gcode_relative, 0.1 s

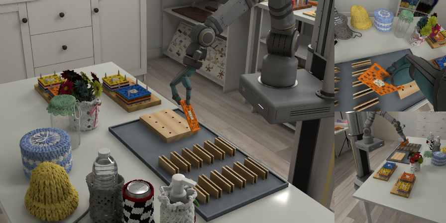R 495 208 174, -12 52 -84, 81 -44 -38, 2, tips 13 30 105, 18 44 106, 3 46 105. Base. Camera 910 1499 828, -24 -86 -45, -97 26 1

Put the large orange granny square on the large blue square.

G91 G1 X2.0 Y-23.7 Z-2.6 A3.8 B2.2 C-6.5 S0.0
